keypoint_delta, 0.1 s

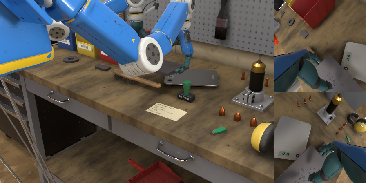R 119 415 1143, -51 77 39, 57 64 -52, 71, tips 15 4 124, 21 90 126, 4 90 125. L 23 416 1233, 45 77 -45, 59 -63 -50, 70, tips 15 -4 125, 21 -88 125, 4 -90 125. Base. Camera 550, -1 43 90, 100 3 0

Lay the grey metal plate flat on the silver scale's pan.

R485500511502496494483484517t500500500i499469497m501468493 L509497485496495501520484484t500500500i500529497m500531493 B547475500
